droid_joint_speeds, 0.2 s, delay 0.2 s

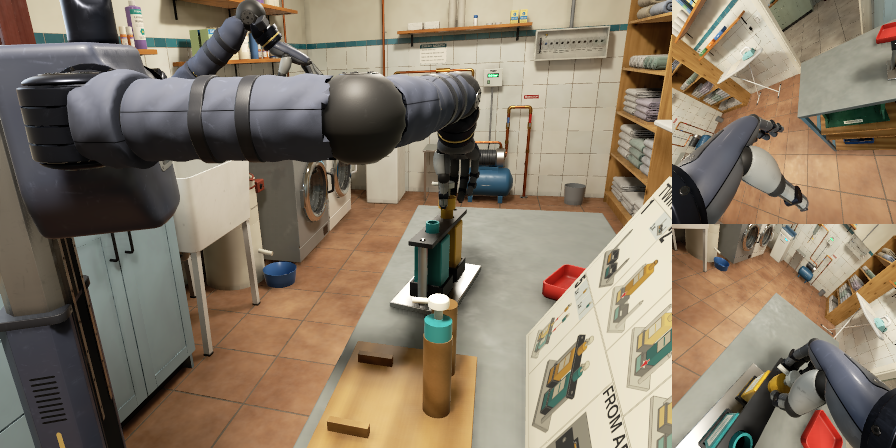R joints 89 27 -90 78 99 -54 -12, 618 -31 170, -3 1 -100, 50 87 0, 25, tips 16 25 124, 21 65 126, 4 66 125, -13 60 122, -28 62 110. L joints 1 84 37 115 86 -93 21, 418 446 346, 0 0 -100, -100 0 0, 96, tips 15 12 123, 21 -106 124, 4 -106 125, -13 -107 122, -28 -104 102. Torso joints 733. Base. Camera 250 -839 425, 18 93 -32, 98 -21 -5

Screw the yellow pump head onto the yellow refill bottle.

[-0.03, 0.00, -0.01, 0.02, -0.02, 0.03, 0.01, 0.90, 0.000, 0.000, 0.000, 0.000, 0.000, 0.000, 0.000, 0.000, 0.000, 0.000, 0.000, 0.000, 0.000, 0.000, 0.000, 0.00, 0.00, 0.00, 0.00, 0.00, 0.00, 0.00, 0.00, 0.000, 0.000, 0.000, 0.000, 0.000, 0.000, 0.000, 0.000, 0.000, 0.000, 0.000, 0.000, 0.000, 0.000, 0.000, 0.000, 0.000, 0.000, 0.00]
